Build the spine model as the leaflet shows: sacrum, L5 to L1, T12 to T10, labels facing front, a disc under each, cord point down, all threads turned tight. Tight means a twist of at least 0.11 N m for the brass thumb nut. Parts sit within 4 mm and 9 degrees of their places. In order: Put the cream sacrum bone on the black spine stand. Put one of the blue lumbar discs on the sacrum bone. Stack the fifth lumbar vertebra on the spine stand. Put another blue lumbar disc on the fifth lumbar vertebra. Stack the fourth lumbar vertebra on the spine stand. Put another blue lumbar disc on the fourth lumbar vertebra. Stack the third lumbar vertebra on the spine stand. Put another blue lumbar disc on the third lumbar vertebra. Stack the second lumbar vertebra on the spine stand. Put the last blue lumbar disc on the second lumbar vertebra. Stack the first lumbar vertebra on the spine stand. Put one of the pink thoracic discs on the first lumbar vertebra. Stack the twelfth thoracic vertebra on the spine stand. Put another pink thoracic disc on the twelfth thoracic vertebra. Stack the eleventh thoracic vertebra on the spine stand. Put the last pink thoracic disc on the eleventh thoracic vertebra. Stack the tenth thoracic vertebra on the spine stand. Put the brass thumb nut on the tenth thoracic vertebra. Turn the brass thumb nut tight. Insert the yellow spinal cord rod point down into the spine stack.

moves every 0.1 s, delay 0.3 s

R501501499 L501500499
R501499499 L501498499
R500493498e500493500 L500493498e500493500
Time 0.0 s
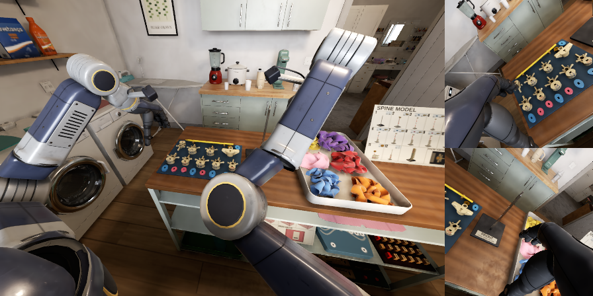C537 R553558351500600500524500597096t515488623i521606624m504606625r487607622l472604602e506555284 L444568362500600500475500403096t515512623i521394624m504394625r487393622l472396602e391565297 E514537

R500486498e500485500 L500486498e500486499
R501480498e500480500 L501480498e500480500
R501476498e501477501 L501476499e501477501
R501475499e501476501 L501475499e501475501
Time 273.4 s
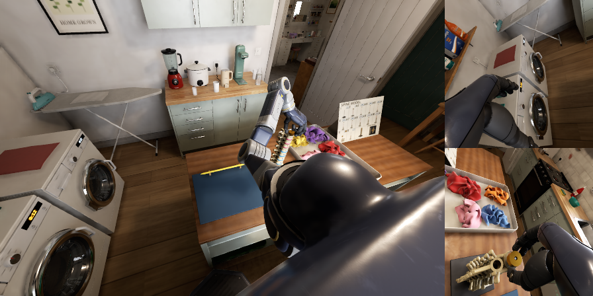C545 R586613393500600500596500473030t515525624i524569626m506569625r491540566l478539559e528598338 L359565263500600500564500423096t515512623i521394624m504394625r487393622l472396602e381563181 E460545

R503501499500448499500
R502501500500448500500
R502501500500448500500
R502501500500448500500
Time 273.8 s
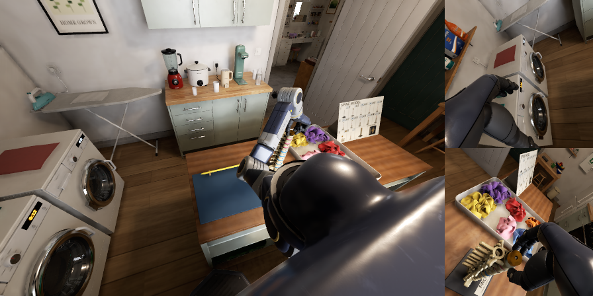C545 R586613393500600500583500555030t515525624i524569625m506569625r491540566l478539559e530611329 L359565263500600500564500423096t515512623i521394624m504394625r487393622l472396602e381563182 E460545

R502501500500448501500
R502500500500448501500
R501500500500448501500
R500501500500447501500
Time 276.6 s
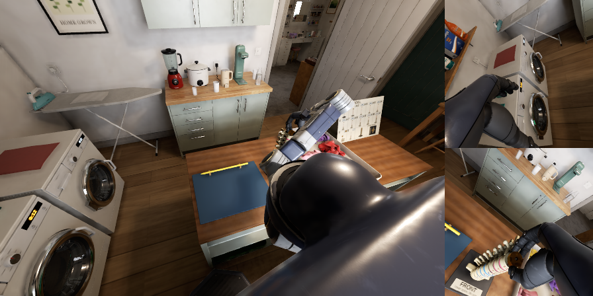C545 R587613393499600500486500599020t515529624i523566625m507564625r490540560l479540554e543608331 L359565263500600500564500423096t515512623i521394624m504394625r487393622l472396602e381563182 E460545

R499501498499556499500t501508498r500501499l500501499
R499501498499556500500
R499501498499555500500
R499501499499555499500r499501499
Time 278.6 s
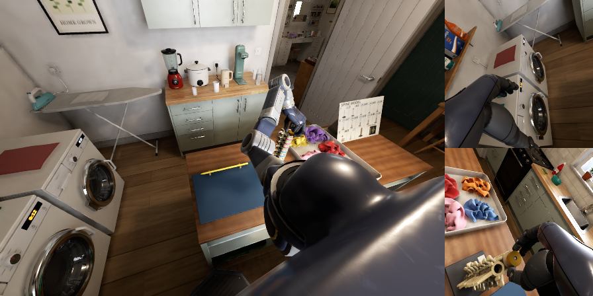C545 R585613393500600500581500441029t515525624i524569625m506569625r490540561l478541554e531589342 L359565263500600500564500423096t515512623i521394624m504394625r487393622l472396602e381563182 E460545

R501501499500486500500r500500502
R501501498500467500500r500500502
R501501497500456500500r500500502l501500501
R501500498500453500500
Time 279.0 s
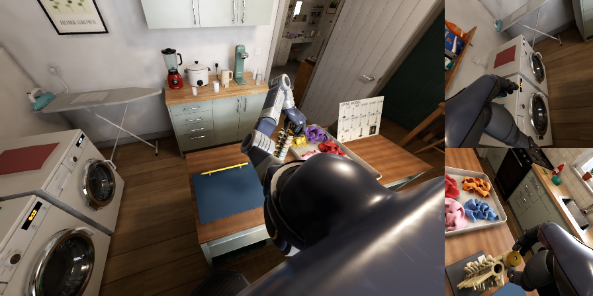C545 R585613393500600500581500442030t515524624i524569625m506569625r490540564l478540558e531590342 L359565263500600500564500423096t515512623i521394624m504394625r487393622l472396602e381563182 E460545

R502500499500453500500
R502501499500453500500
R502501499501453500500
R503501499501454500500
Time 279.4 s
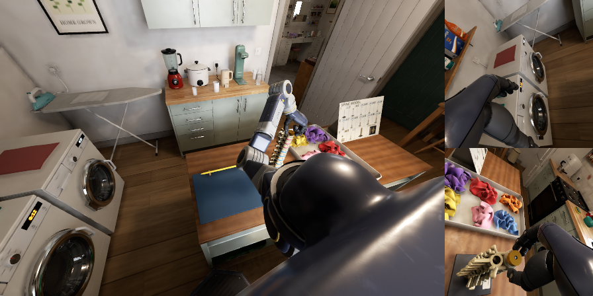C545 R586613393499600500600501497030t515524624i524570625m506569625r490540566l479539559e527603335 L360565263500600500564500423096t515512623i521394624m504394625r487393622l472396602e381563182 E460545

R502500498500468499500
R501500498500486499500
hold
Rt500501500i500499500m500499500
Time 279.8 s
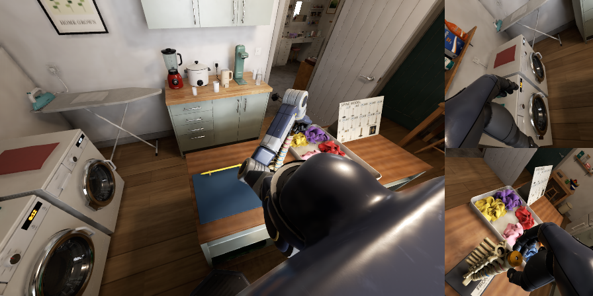C545 R586613393500600500575500567030t515524624i524569625m506569625r490540566l479539559e530612329 L359565263500600500564500423096t515512623i521394624m504394625r487393622l472396602e381563182 E460545

Rt500504500i500496500m500496500
R501501499
Rt500504500i500501500m500496500
Rt500504500i500501500m501500500
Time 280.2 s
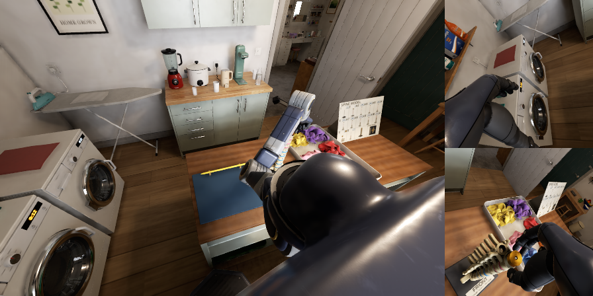C545 R586613392500600500570500571029t515525624i524569625m506568625r490540566l479539559e531612328 L359565263500600500564500423096t515512623i521394624m504394625r487393622l472396602e381563182 E460545

Rt500504500
Rt500501500i500498500m500499500
Rt500503499i499496499m500496499r500500498l500500498
Rr500500497
R500501499500512501500t500505498m500496498l500500497
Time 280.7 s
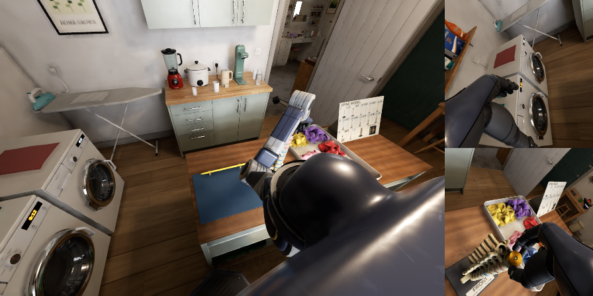C545 R586613393500600500570500571023t515529624i524569626m506566625r490540566l479539559e531612328 L359565263500600500564500423096t515512623i521394624m504394625r487393622l472396602e381563182 E460545

R500501499500529501500t501506498i500497499m500496498r500500497
R499501498500539500500r500500497l501501498
R499501499500541499500t502507498i500495499l501501498
R499500500500542499500t502507498i499495499m499497499r500500497l501501498
R499500500500541500500l500500498
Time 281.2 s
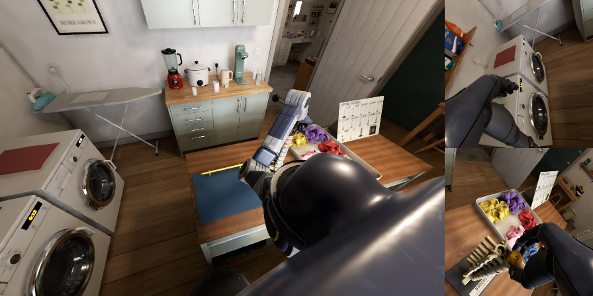C545 R586613392499600500587501549020t514530623i524568625m507564624r490540562l479539556e528610330 L359565263500600500564500423096t515512623i521394624m504394625r487393622l472396602e381563182 E460545

R499500500500529500500t502503500i499498500m500498500r500500499l500500499
R500500500500513500500t502499500i500501500m501501500r500500502l500500501
Rt503497500i500502500m501502500r500500502
Ri500502500m500502500
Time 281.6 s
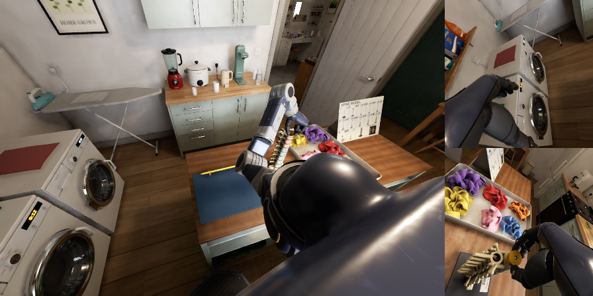C545 R586613393500600501600500492018t512532623i524567625m506563624r490540559l479540554e526602336 L359565263500600500564500423096t515512623i521394624m504394625r487393622l472396602e381563182 E460545

hold
Rm500501500
hold
hold
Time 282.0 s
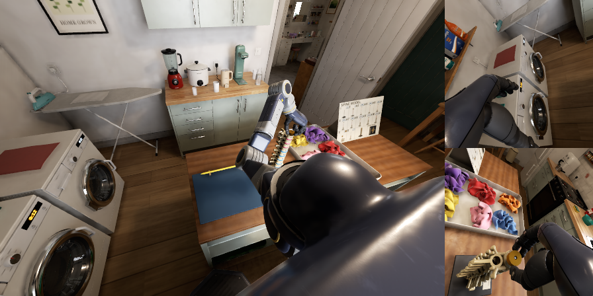C545 R586613393500600501599500486024t514529623i524570625m506565624r490540561l479540555e527601336 L359565263500600500564500423096t515512623i521394624m504394625r487393622l472396602e381563182 E460545

R502501498500478500500
R502501498500455500500
R502500498500447500500i500499500
R502500499500451500500t500498501m500502500r500500502l500500502
R502500499501469499500
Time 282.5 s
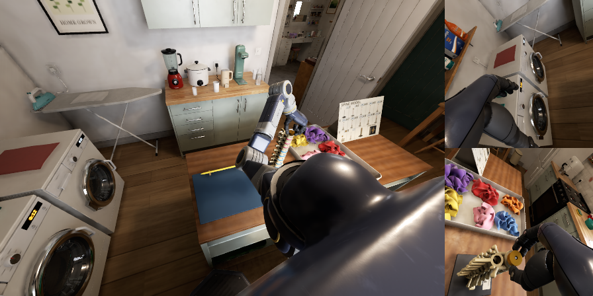C545 R586614392500600500600500508024t514529623i524570625m507566624r490540561l479540555e527607332 L359565263500600500564500423096t515512623i521394624m504394625r487393622l472396602e381563181 E460545

Rt500498501i500498500
Rl501499501
Rt501502501i499496500m500497501r500500503l501499503
Rt501504501i499495500
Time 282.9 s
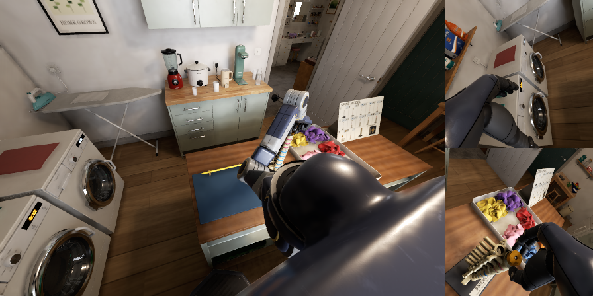C545 R586613393500600500580500560026t514527623i524569625m507568624r490540563l478540556e528611329 L359565263500600500564500423096t515512623i521394624m504394625r487393622l472396602e381563182 E460545

Ri500499500m500496501
Rt501502499i500498499m500499499
Rt501512496i499493498m499495498r500501498l500500498
Rt502517494i498490497m499493496r500500497
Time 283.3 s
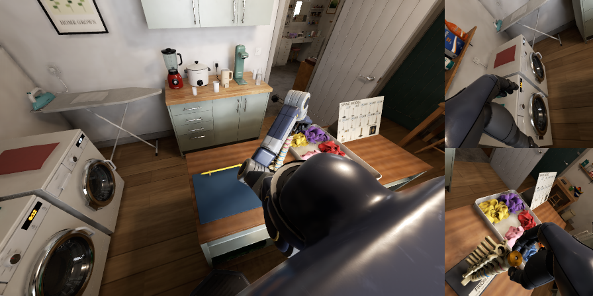C545 R586613393500600501579499561024t515528625i524568626m507567625r490540565l479539559e529611329 L359565263500600500564500423096t515512623i521394624m504394625r487393622l472396602e381563182 E460545

Rt501517494i498489497m499492497l501500497
Rr500500497l501500497
R501500499500501500500t502517495i498488497m500492498r500500497
R501500499500508500500r500500497l500500498
R501500499500516501500r500500497l500500498
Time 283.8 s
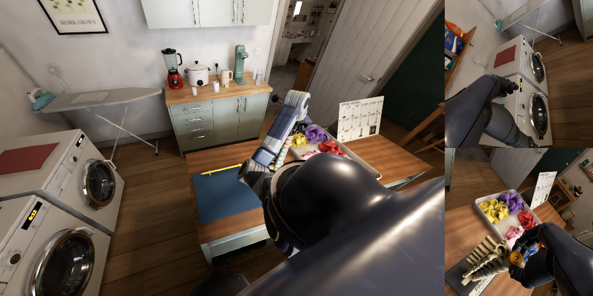C545 R586613392500600501579499561020t515531624i524567625m506565624r490540564l479539557e529611329 L359565263500600500564500423096t515512623i521394624m504394625r487393622l472396602e381563182 E460545

R500501498500519501500
R500501498500518500500i498489497m500494497r500501497l500501498
R501500498499512500500t505518494i498488497m500493497l500501498
Rt504514496i498491498m500494498
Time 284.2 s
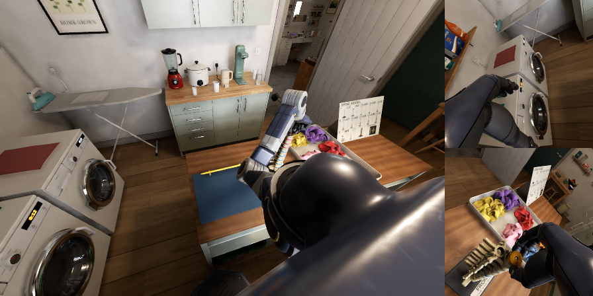C545 R586613393500600501586500551019t514531624i524566625m506564625r490540560l479539554e528610329 L359565263500600500564500423096t515512623i521394624m504394625r487393622l472396602e381563182 E460545

Rt502505499i499497499m500498499r500500501l500499501
Rt501499500i500501500m500501500l500499501
Rt500498500i500502500m500503501
Rt500497500i500503500m500505501r500499501
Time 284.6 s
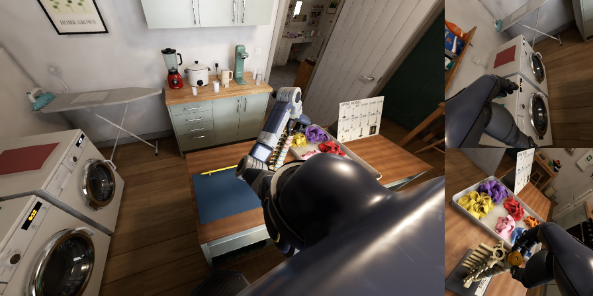C545 R586613392500600500594500535019t512531624i524567626m506563624r490541557l479540552e527608331 L360565263500600500564500423096t515512623i521394624m504394625r487393622l472396602e381563181 E460545

Rt500497500i500503500
Ri500502500
R500501499t501497500i500499500r500500502l500500502
Rt502498501m500501500
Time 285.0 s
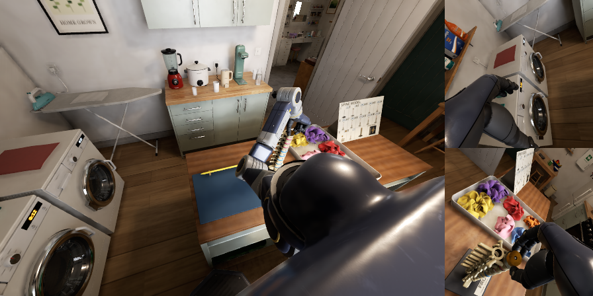C545 R586613392500600500594500535025t512528624i524569626m506567625r491540559l478539553e527608331 L359565263500600500564500423096t515512623i521394624m504394625r487393622l472396602e381563182 E460545

Rr499501504l500500504
Rr500501504
Rt501499500l500501503
Rr500500502l501500502
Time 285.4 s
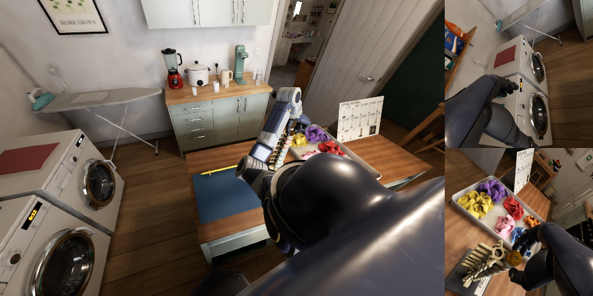C545 R586613392500600500594500535029t513525624i524569626m506569625r491540561l478539555e527608331 L359565263500600500564500423096t515512623i521394624m504394625r487393622l472396602e381563182 E460545

R501499499
R501491499
R499483500500499500500
R488482504500495500500
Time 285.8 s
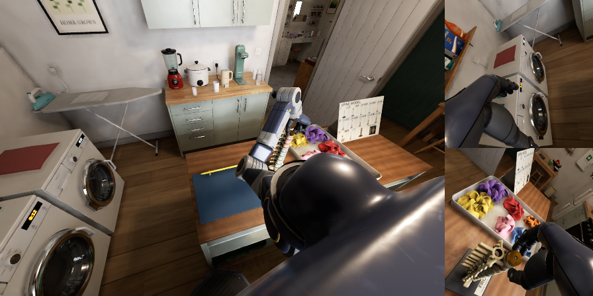C545 R586613392500600500594500535030t514524625i524569626m506569625r490540565l479540558e527608331 L359565263500600500564500423096t515512623i521394624m504394625r487393622l472396602e381563182 E460545

R475488508500489500500r500500501
R465498510501485500500l500500501
R461507509500483500500
R461514508500482500500
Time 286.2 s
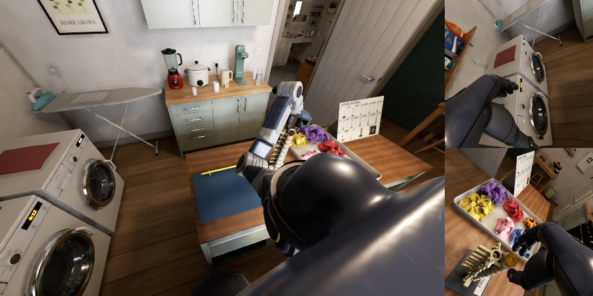C545 R584607393500600500592500538030t514524625i524569626m506569625r490540565l479539559e526606333 L359565263500600500564500423096t515512623i521394624m504394625r487393622l472396602e381563182 E460545

R463519506500481500500
R464523503500481500500
R465526501500482501500i499500500
R467530499500482501500
